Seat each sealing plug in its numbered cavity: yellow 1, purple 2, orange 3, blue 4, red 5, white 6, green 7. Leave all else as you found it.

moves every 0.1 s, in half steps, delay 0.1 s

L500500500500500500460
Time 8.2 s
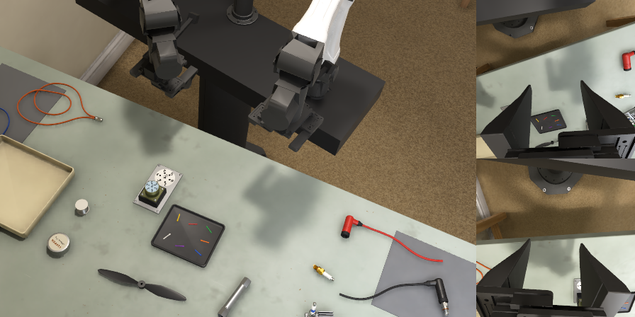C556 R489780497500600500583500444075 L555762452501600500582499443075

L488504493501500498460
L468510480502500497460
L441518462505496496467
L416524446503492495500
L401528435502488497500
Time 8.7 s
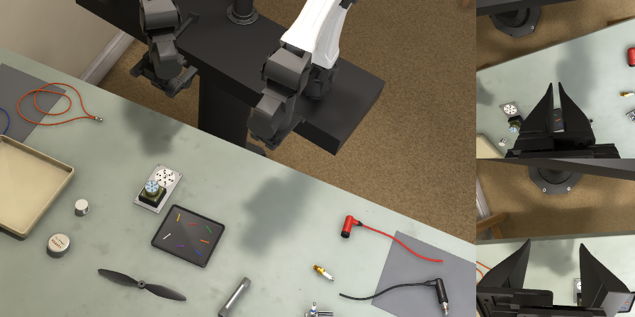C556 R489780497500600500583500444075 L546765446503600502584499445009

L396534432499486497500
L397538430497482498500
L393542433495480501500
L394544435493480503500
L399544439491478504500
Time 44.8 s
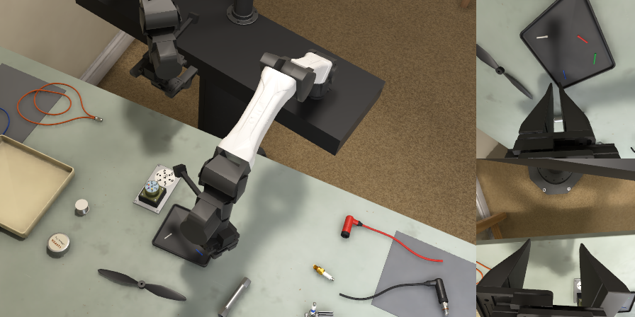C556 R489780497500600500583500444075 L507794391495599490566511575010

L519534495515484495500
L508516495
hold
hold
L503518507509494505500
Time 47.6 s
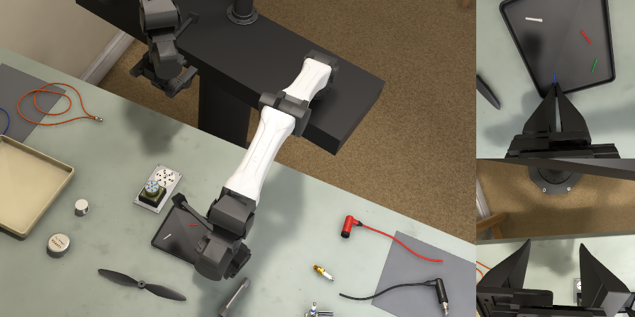C556 R489780497500600500583500444075 L509803392493600503557501582002

hold
hold
hold
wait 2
L501500503498500499500
L499478502497502501500
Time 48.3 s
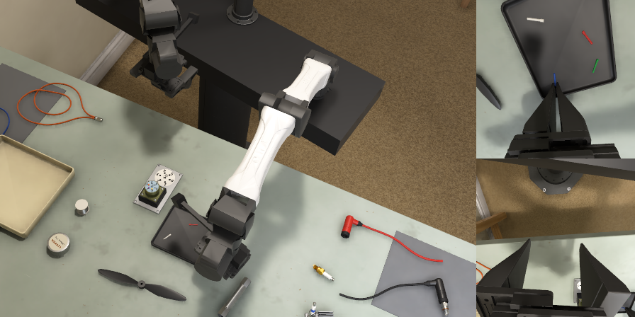C556 R489780497500600500583500444075 L509803391493600503557502582003

L497460505492506502500
L489446507485516502500
L476432520470534507500
L462426528458552512500
L458434542451564512500
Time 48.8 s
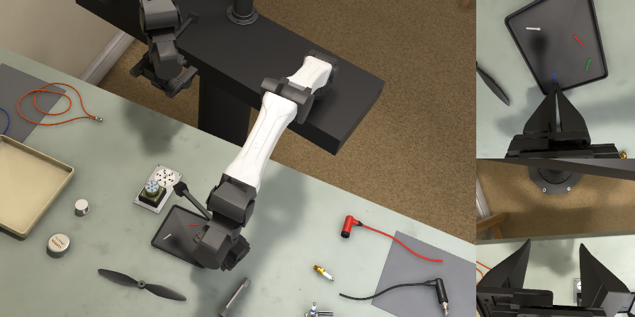C556 R489780497500600500583500444075 L506794395489599492568513572002

L454450545447568510500
L457468551446566507500
L459478552446564504500
L459482552445562502500
L457482551444560503500
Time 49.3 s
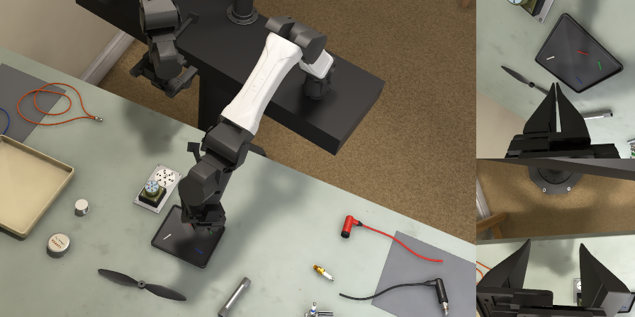C556 R489780497500600500583500444075 L494784407467585460591540510002

L457482551442560502500
L459482552439558500500
L456484553436556501500
L456490557434554500500
L456504560436554498500
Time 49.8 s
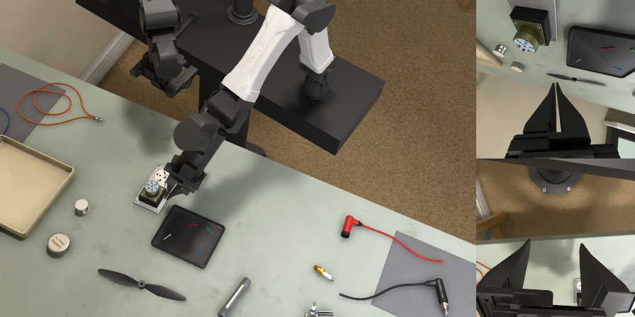C556 R489780497500600500583500444075 L485782418445564446583533455002

L458514561438552495500
L467516550449540495500
L475516534463528496500
L486514519478516498500
hold
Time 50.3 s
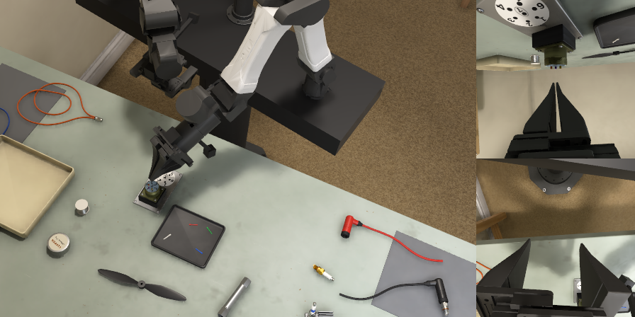C556 R489780497500600500583500444075 L476784429428542445562505422002

hold
hold
L512492488509490501500
L522478471521480504500
L530472458540468508500
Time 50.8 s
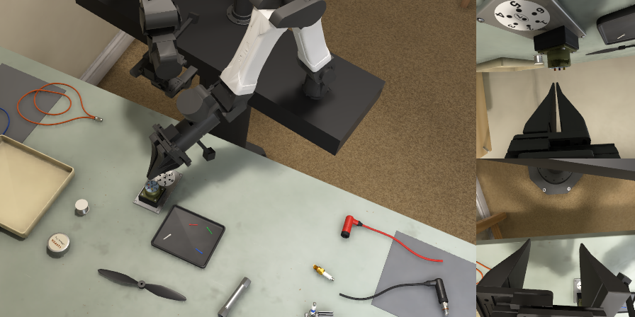C556 R489780497500600500583500444075 L477784428429543445563506423002

L535472446553456509507
L540486442561448507500
L542498443562446502500
L543506444560444501500
L545510445558442500500
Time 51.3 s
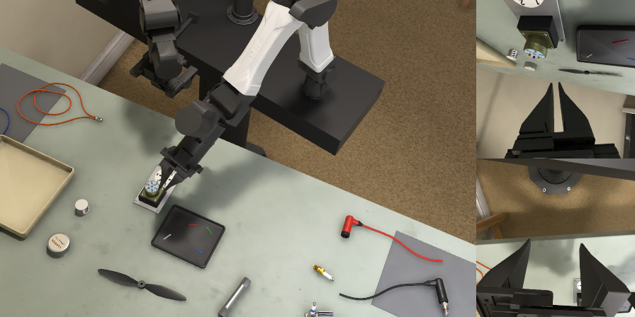C556 R489780497500600500583500444075 L487782415450568446587537467009

L547514446559438499500
L546516451558438498500
L544518454556438497500
L546522455555436494500
L547524454552434492500
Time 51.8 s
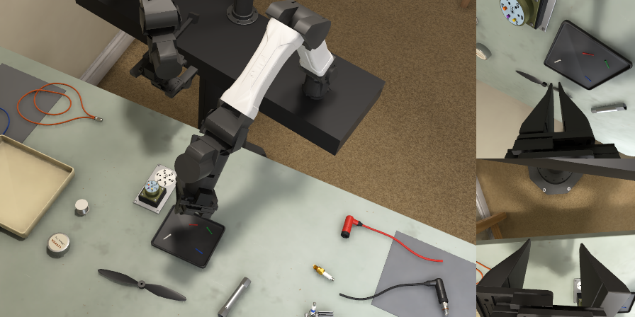C556 R489780497500600500583500444075 L496785404473588462589538524009

L549528455550432491500
L549538455548430490500
L546548455547432489500
L537556466537448490500
L528554482524466491500
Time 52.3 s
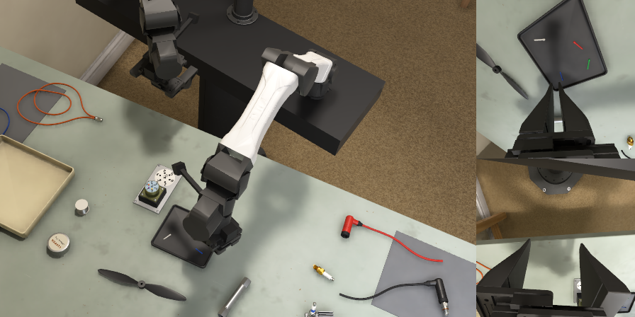C556 R489780497500600500583500444075 L506792393494599489563512576009

L518536494513484494500
hold
hold
L500504500
hold
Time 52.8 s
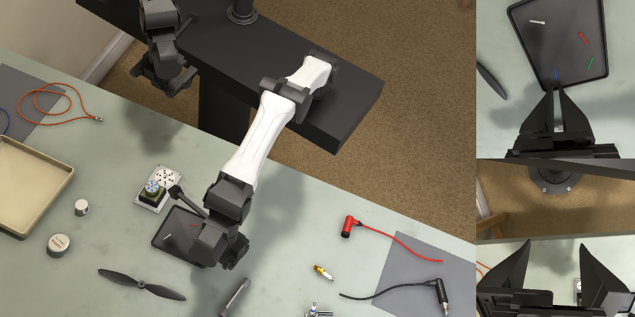C556 R489780497500600500583500444075 L509797392498600496556505583009

L504508498503498499500
L501514498503496499500
L498522499
L499526497503496499500
L504530498504498500500
L505534499505498499500
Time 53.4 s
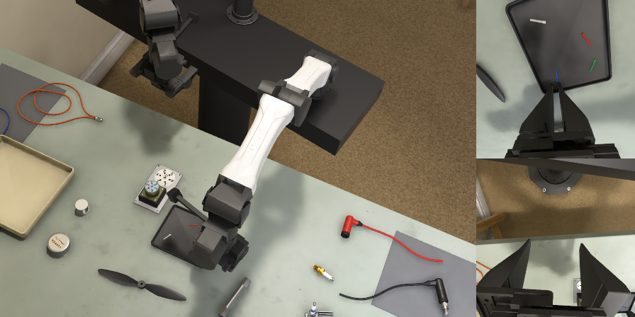C556 R489780497500600500583500444075 L509801391498600498554503584009

L504532505505500496500
L502522504
hold
L506522501
hold
L502522504504500498503
L502522504504500498503
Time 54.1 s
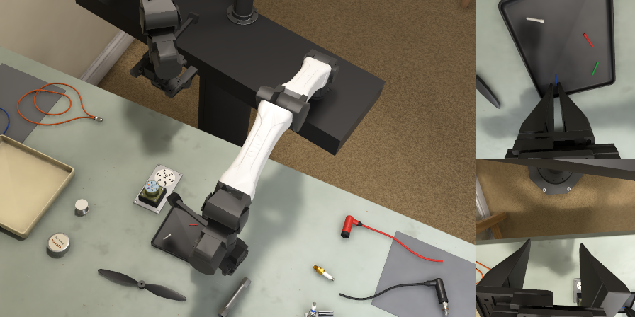C556 R489780497500600500583500444075 L509803392499600499554501584012

L504522505502500497494
hold
hold
hold
hold
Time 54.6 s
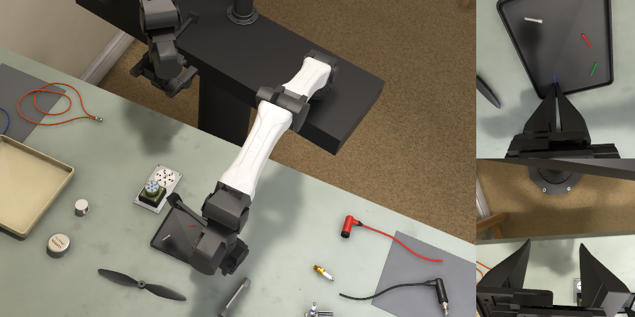C556 R489780497500600500583500444075 L509803392499600499554502584003

hold
L499498497497500501500
L494474491493500503500
L491456499492506505500
L486444512488516504500
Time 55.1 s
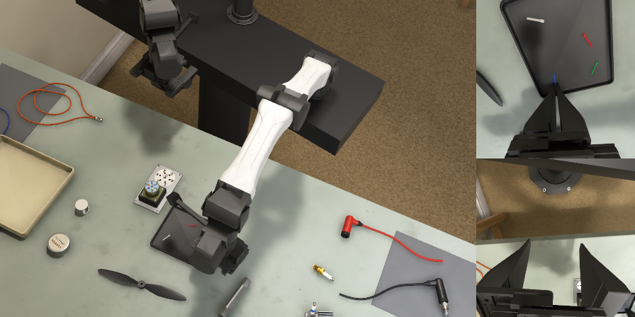C556 R489780497500600500583500444075 L508801392497600497555504583003

L473432526474536508500
L461428533459554510500
L456438541452566510500
L456456546450568509500
L459472548451568508500
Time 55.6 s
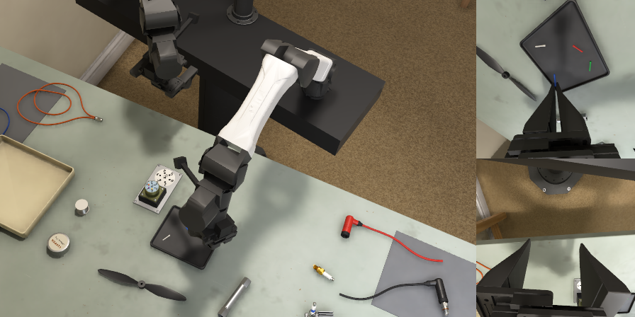C556 R489780497500600500583500444075 L498786400481593469584532543003

L463478550450568505500
L462480552449566504500
L457478551444564503500
L454480552442562502500
L454482552441560501500
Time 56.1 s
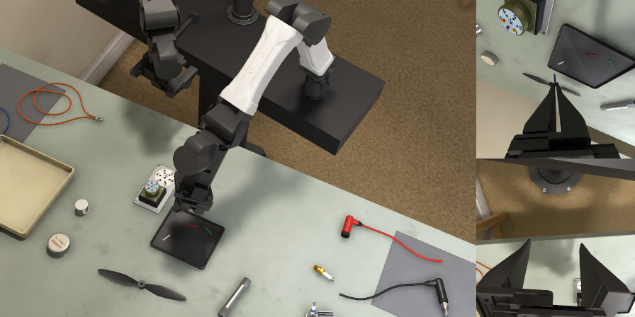C556 R489780497500600500583500444075 L488783412456574449590539480003

L456486553439560500500
L457490556438558498500
L457500558437556496500
L456510560438552495500
L466516552449542495500
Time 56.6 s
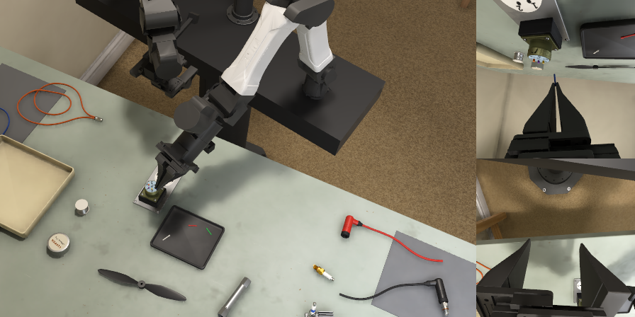C556 R489780497500600500583500444075 L478783425432548444569514429003

L473514537463530496500
L485512521479518496500
L495510511
hold
hold
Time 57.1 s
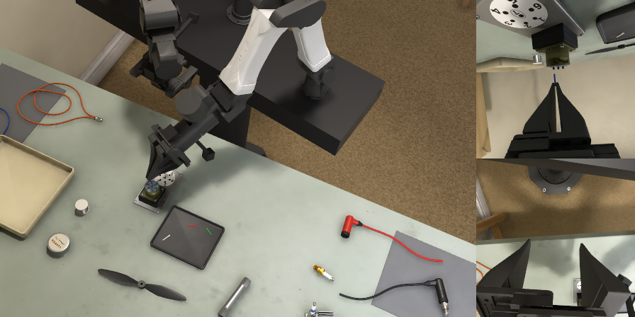C556 R489780497500600500583500444075 L476784429427541445561503421003

L502514504
L501518503
L500520504
L500518504
L500518507501502498500
L506518506502500497500
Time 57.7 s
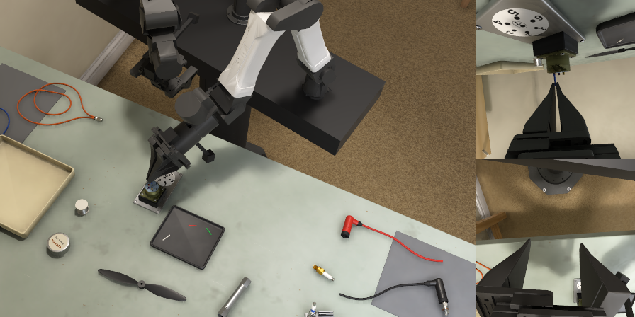C556 R489780497500600500583500444075 L476787429427542445561503421003

L507512507
L509506508
L510506511
L512508512
L510508511
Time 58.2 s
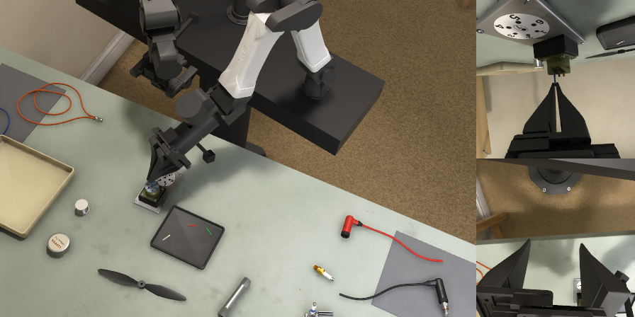C556 R489780497500600500583500444075 L476787429427542445561503421003

L511508509
L511508509501500498500
L510508511
hold
hold
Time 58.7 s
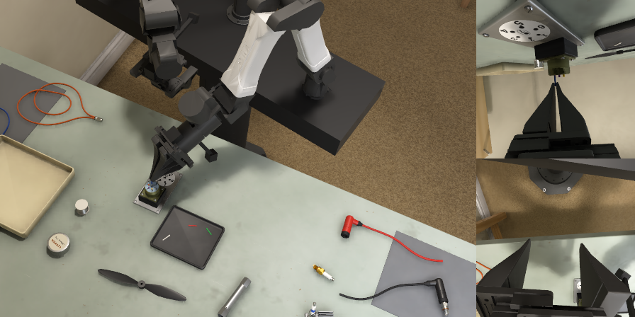C556 R489780497500600500583500444075 L477787430427541445561503421003

L507518507503500495500
L509528508504500493500
L509530508
L507528507
L505522508503500495500
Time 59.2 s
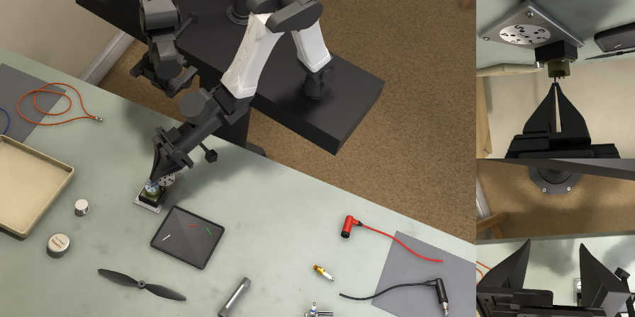C556 R489780497500600500583500444075 L478788430428542445561503421003

L503518507502500497500
hold
hold
hold
L502506504501500498507
L499502502500500500500
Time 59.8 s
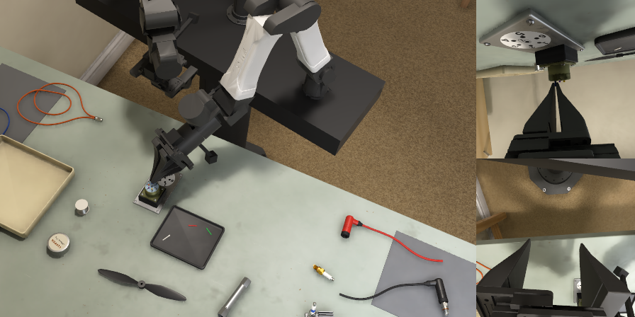C556 R489780497500600500583500444075 L477789430428542445562503421003

hold
hold
L500496500499500502500
L499488502
L498482503498502503500
L502478501498500503500
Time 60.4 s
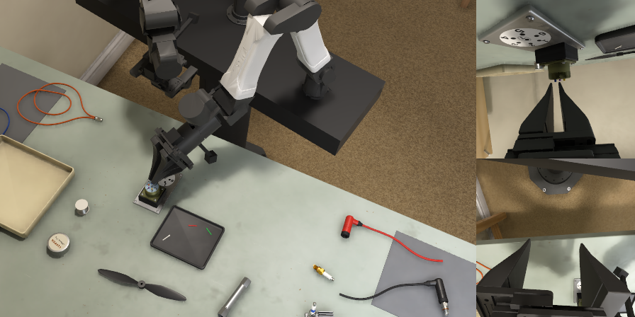C556 R489780497500600500583500444075 L477788430427541445561503421009

L500482504
hold
L503494499499500502500
L502498501
hold
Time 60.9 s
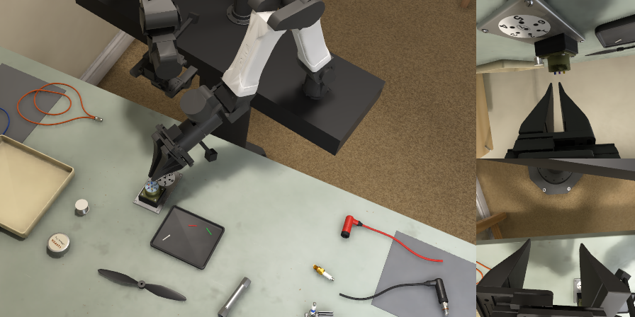C556 R489780497500600500583500444075 L477786430427539445561503421009

L502494497498500499500
L510486487497500489500
L519480481498504476500
L529476468500508458500
L537480459502512443500
L541494459508516432500
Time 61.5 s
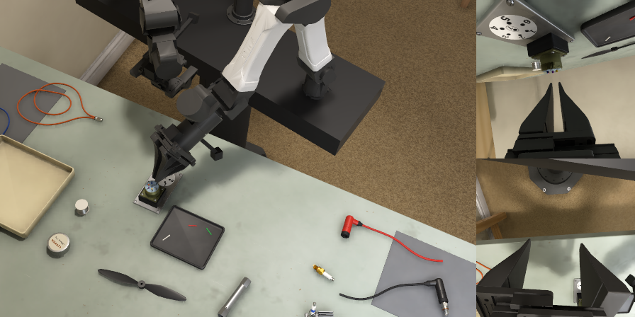C556 R489780497500600500583500444075 L482784426434553447558491419009

L543508463514518431500
L543516463518520432500
L545522464523522435500
L547526465529524438500
L549530466533526438500
